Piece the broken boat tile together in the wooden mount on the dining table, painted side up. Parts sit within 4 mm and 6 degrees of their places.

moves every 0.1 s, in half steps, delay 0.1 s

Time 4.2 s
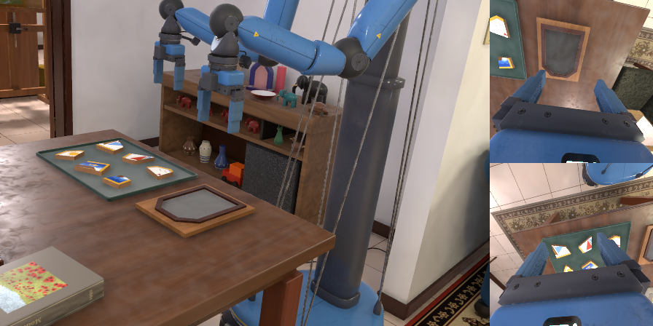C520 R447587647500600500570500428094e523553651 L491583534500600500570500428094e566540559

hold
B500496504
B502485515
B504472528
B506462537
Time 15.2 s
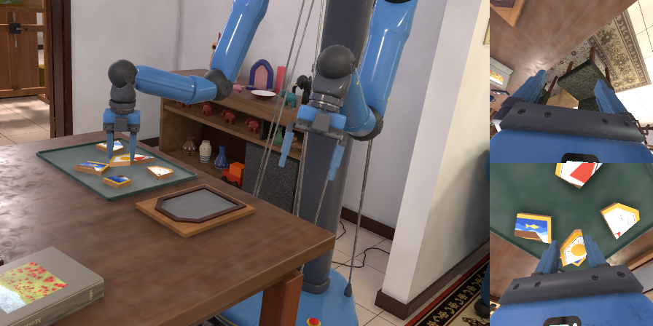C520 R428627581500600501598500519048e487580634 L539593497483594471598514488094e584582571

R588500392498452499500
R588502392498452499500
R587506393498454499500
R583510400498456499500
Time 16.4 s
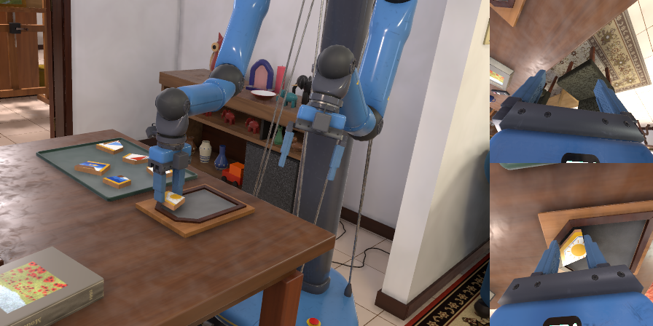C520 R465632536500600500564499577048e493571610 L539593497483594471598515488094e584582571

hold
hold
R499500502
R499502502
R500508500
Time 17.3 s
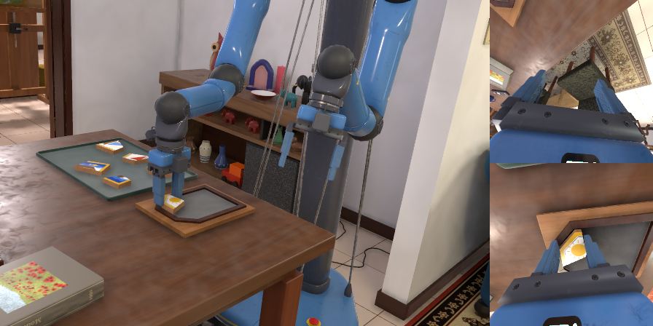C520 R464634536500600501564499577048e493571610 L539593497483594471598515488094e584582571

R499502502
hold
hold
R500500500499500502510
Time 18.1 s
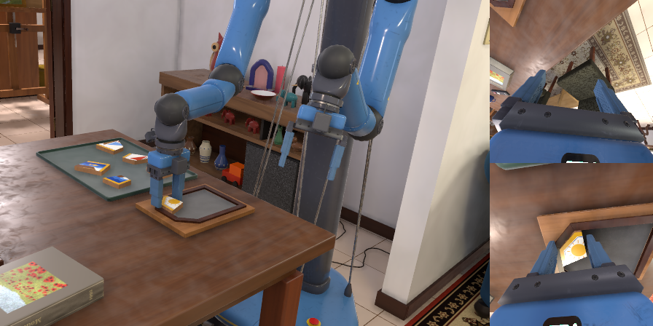C520 R464635536500600500564500577055e493572610 L539593497483594471598515488094e584582571

hold
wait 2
R500496500500500500517
R499492502
R499482506
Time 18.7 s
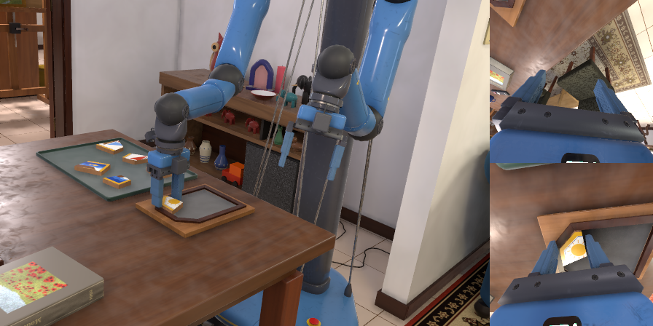C520 R464635536500600500564500577054e493572610 L539593497483594471598515488094e584582571

R498472515500502500500
R494468538500506500500
R487472565501508498500
R480482593501512498500
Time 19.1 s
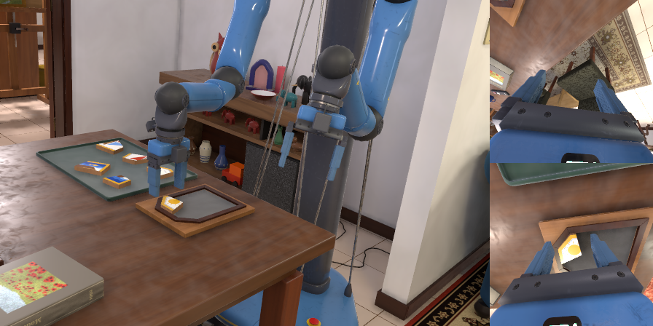C520 R463629542500600500566500575071e494574614 L539593497483594471598515488094e584582571

R476490614500516500500
R475500625500518500500
R474506626500518500500
R475516625503516499500
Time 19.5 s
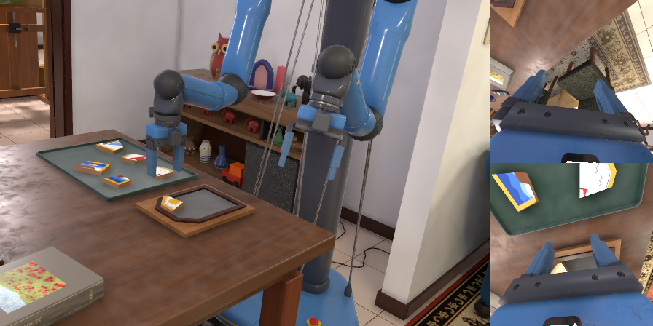C520 R458627567500600499575501567071e497582632 L539593497482594471598515488094e584582571

R476524614503516499500
R482526589502512501500
R487524565502508501500
R493518535502506501500
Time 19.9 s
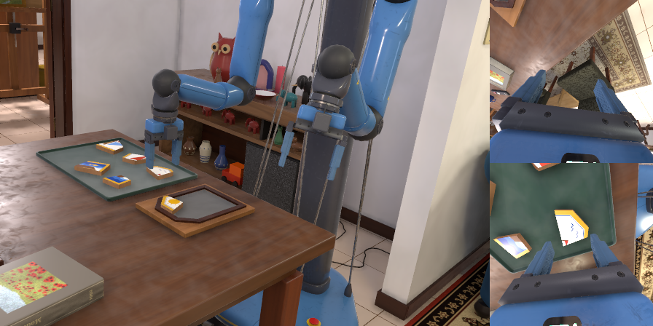C520 R453632589500600499581500559071e504585648 L539593497482594471598515488094e584582571

R496510514
R500504504
hold
R500500500
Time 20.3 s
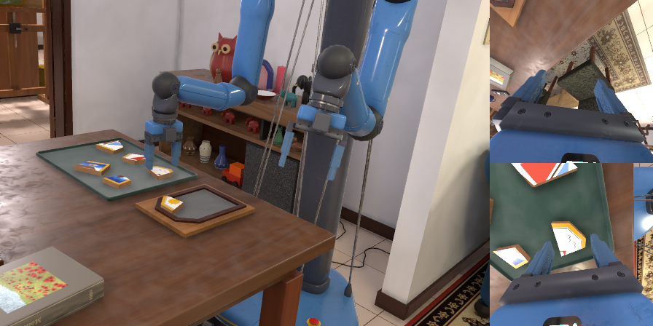C520 R453634592500600500582500557071e506586651 L539593497483594471598515488094e584582571

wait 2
R500502500
R500506500
R500514500
R502520501
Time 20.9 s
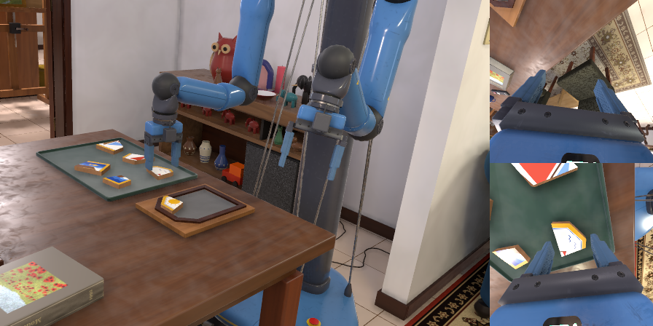C520 R453634592500600500582500557071e506586651 L539593497483594471598515488094e584582571

R502514501
R500508500
R500504500
hold
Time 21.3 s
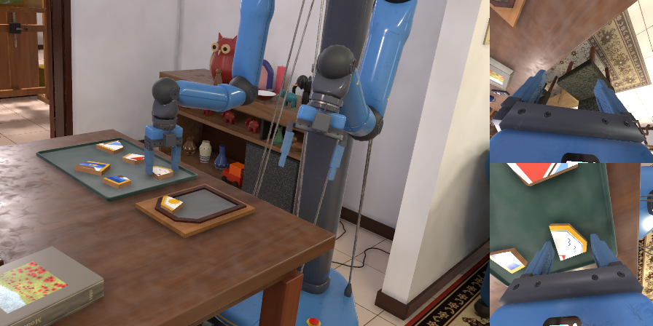C520 R453638592500600500582500557071e506586651 L539593497483594471598515488094e584582571

hold
R500500500500500500475
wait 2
R500498500
hold
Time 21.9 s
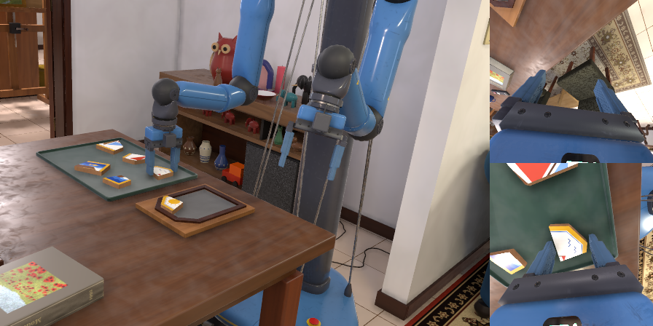C520 R453638592500600500582500557059e506586651 L539593497483594471598515488094e584582571

hold
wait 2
R500496500
R500490500
R500476500
